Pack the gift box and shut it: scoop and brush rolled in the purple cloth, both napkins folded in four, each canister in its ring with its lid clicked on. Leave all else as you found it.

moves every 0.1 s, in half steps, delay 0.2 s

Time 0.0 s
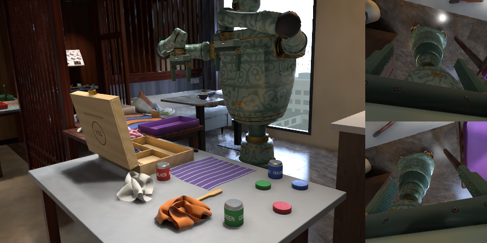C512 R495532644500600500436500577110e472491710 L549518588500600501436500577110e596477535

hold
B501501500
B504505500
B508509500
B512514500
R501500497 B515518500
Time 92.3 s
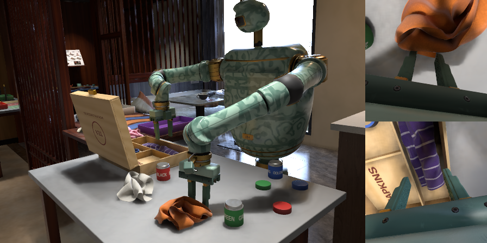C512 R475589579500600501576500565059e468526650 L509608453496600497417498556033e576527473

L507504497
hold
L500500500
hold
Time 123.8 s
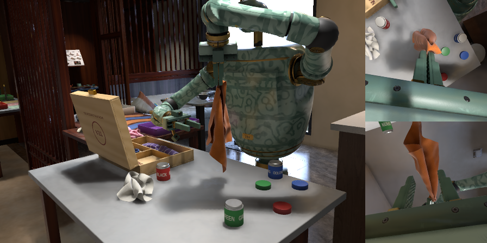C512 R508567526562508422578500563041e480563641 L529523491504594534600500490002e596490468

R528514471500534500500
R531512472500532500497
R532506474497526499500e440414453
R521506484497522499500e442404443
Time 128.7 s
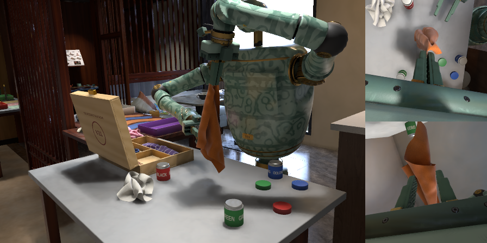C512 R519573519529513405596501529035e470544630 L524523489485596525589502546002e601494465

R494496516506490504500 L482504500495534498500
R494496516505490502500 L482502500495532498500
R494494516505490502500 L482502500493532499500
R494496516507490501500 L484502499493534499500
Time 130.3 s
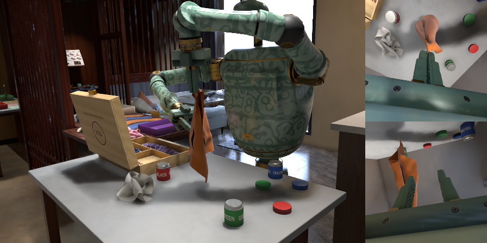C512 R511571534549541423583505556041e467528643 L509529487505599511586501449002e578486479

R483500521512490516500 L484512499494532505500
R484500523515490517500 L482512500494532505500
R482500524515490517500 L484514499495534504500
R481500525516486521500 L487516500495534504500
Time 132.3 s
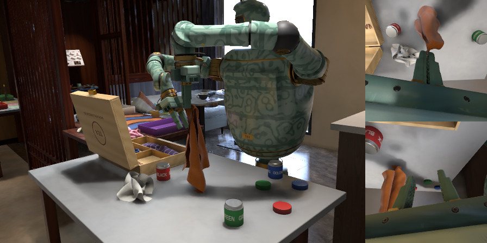C512 R498571548537585461552516584041e467505639 L503542489500600500542500409002e574490479

R487498510514480525500 L518524514
R487498510514478525500 L520524515
R490498511514478525500 L524528518
R492498511513476523500 L525534521
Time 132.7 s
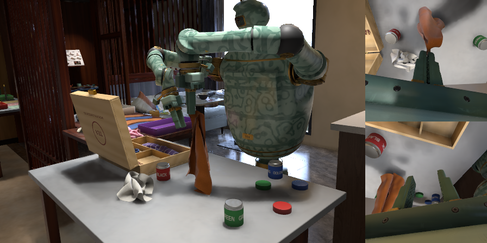C512 R495571550527592473538516591041e468498633 L506546492500600499542500409002e577493477

R493496508512474521500 L529540524
R494498507510474517500 L536544530502500499500
R498498505507474514500 L539546531
R503500505506476513500 L539544532
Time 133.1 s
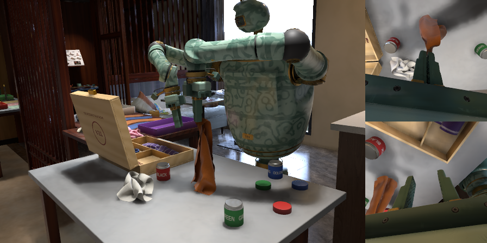C512 R493571552515598486518512598041e470492626 L511554496500600499542499409002e580496473

R504500505507476510500 L539544532
R505500502506476508500 L540546534
R505498502505476506500 L539546532
R505498502504478505500 L540548534
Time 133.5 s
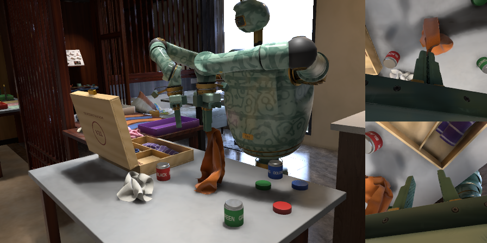C512 R493571553507600493496507600041e471489622 L521565504500600500542500409002e583502470

R504500500504478505500 L539546532
R504500500503476507500 L539546532
R506500499503476505500 L539546532
R508500498503476505500 L539546532502502499500
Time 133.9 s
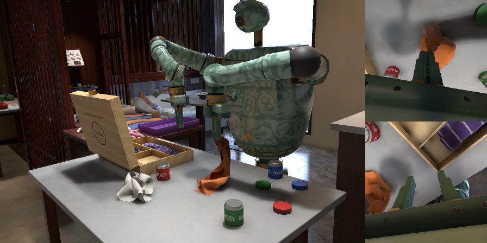C512 R494571553503600498479503598041e472487618 L529575511500600500542500409002e585508467

R507502497502476504500 L539546532
R506504495502476504500 L541548531
R507506492501474502500 L539548531
R509506491500474500500 L539548531
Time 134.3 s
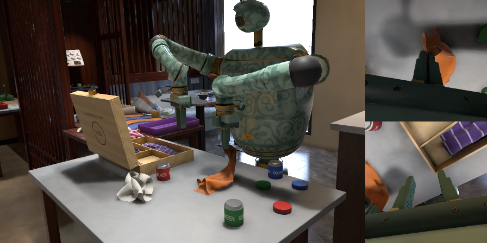C512 R495571553500600500461500592041e474486615 L537585518500600500541500409002e586514467

R508504489500474500500 L539548531
R509504491500476500500 L537546531
R508504494500480500500 L532538525
R506504495500486500500 L522526518
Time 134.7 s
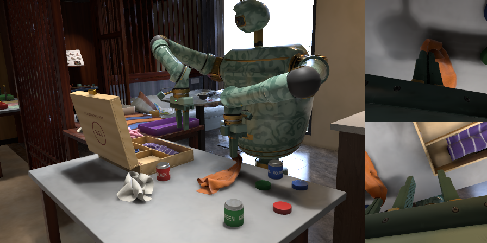C512 R497573550500600500444500583041e474486612 L545596524500600500542500409002e585522467

R503502496500492500500 L511512510
hold
L503500501
hold
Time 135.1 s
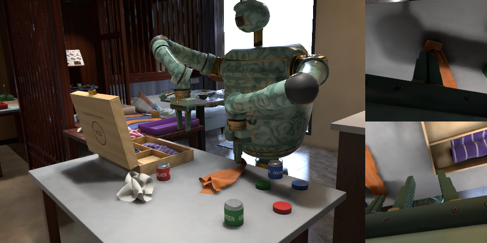C512 R498574549500600500437500577041e475487610 L549601527500600500542500409002e585526468

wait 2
R503500488502506499500
R505502473501512497504e509502472
R507504455503520496500
R509504443503526496500
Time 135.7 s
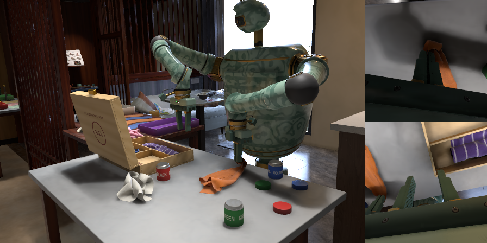C512 R498574548500600501438499578041e475487609 L549601528500600500542500409002e585527467

R512506437505528496500
R512506437505526496505
R513508439503526496500
R513510439503526496503
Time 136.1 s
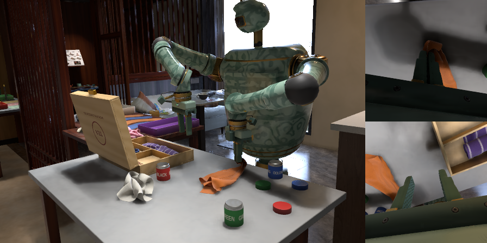C512 R499575537503600503453498588045e478489598 L549601527500600500542500409002e585527467

R518512439505522496500
R519514441505520496503
R519516441505520496500
R519518442505520496503
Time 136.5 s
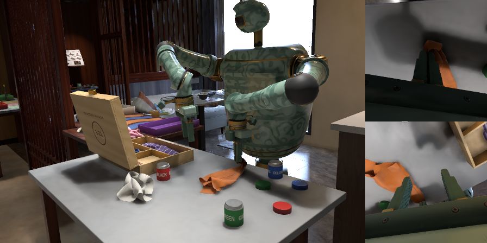C512 R502577524507600506470496595053e484495585 L549601528500600500542500409002e585527467

R521518441505518497500
R520518444505518497500
R516514455503514496500
R512510468501510497500
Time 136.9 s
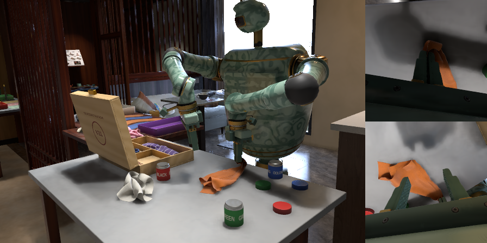C512 R506581511511599510484492598059e492503573 L549601527500600500542500409002e585527467

R505504482502506499500
R502502495
hold
hold
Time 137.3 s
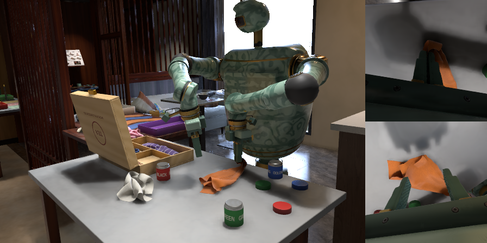C512 R509583504514598511491490599059e499508566 L549601527500600500542500409002e585527467

hold
hold
R502500499499506503500
R504502500499514503497
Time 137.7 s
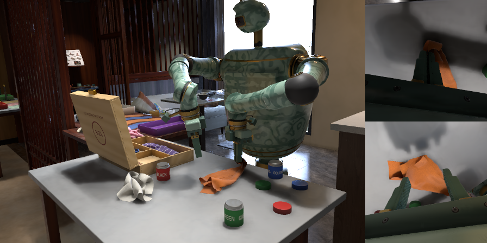C512 R509583503514598511492490599059e499508566 L549601527500600500542500409002e585527467

R506504499499522503500
R506508499500528504497
R509508500500530504500
R509508500500532504497
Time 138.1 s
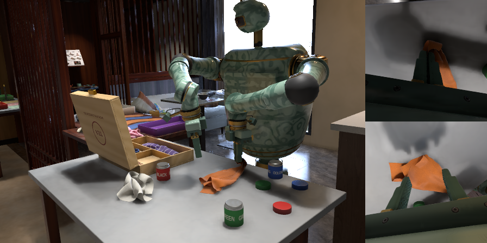C512 R510584503513599510502490599056e499508567 L549601527500600500542500409002e585527467

R508506498498532505500
R506508499501532506500
R507506501500532504500
R509508500500530504495
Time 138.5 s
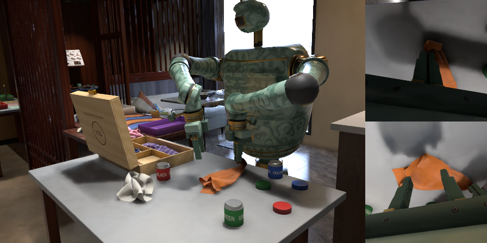C512 R511586503511599506525491596051e498508567 L549601527500600500542500409002e585527467

R509506500500530504500
R509508500498530505497
R508508498498532505500
R506508499500532504500
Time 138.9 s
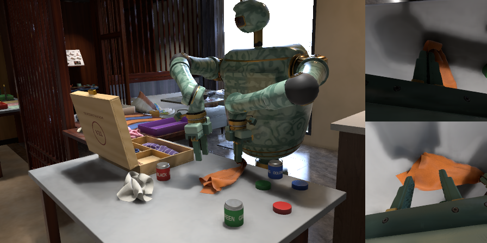C512 R513588503509599504545492589046e498508568 L549601527500600500542500409002e585527467

R509508500501530506500
R509508500501530506495
R509508500500532504500
R509512500500532504497
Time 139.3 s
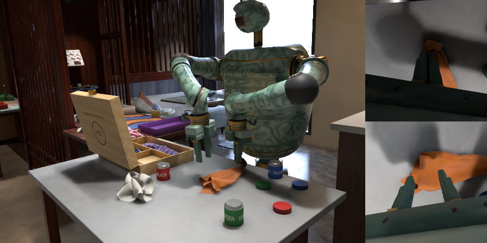C512 R514590502505600501567495574043e498507567 L549601527500600500542500409002e585527467

R509516500498530505500
R509520500498530505500
R511530499500522504500
R513542499501514502500e507534492
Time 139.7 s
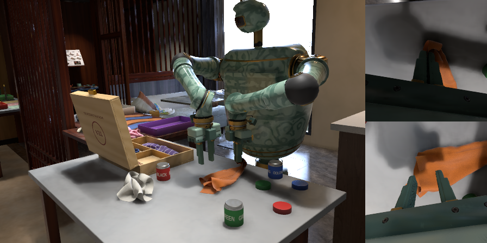C512 R516593502502600500582498557035e499508566 L549601527500600500542500409002e585527467

R510548498e506542493
R509550500498502501497e504544494
R504542500e501538497
R503528501e499530498
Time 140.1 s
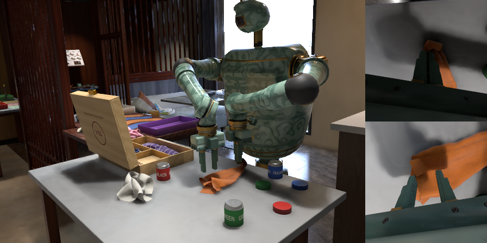C512 R518601502501600500589499546035e501514564 L549601527500600500542500409002e585527467

R500514500e498518501
hold
hold
hold
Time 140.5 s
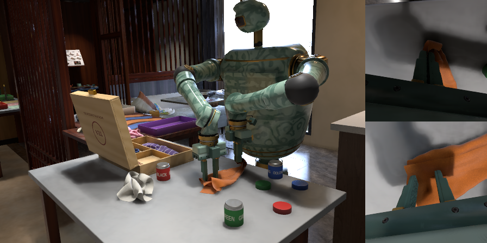C512 R519608502500600500589500546032e501520564 L549601527500600500542500409002e585527467

hold
hold
hold
R498498501
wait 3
R501504502502500499500
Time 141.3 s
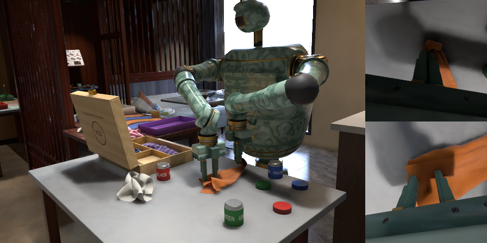C512 R519608502500600499589500546032e501520565 L549601527500600500542500409002e585527467

R501510502
hold
hold
hold
R501500502
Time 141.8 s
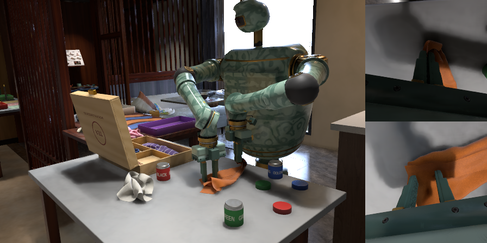C512 R519609502500600500589500547032e501522564 L549601527500600500542500409002e585527467

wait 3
R501502502
hold
hold
R502500499501500502495
hold
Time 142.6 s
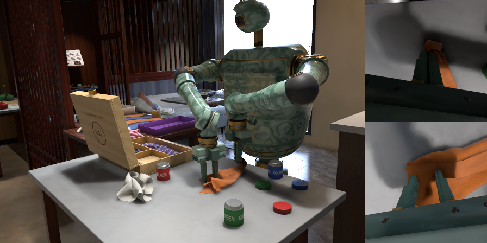C512 R519609502500600500589500546032e501522564 L549601527500600500542500409002e585527467

R500500500500500500500
hold
R501502502500500500496
hold
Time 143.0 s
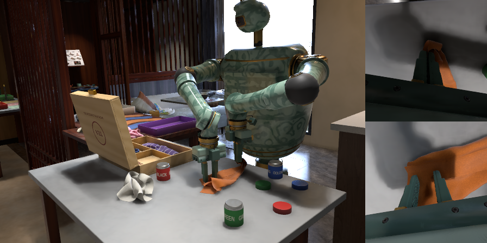C512 R519610502500600501589500547027e502522564 L549601527500600500542500409002e585527467

R500500500500500500496
R500500500
R501500502500500500496
hold
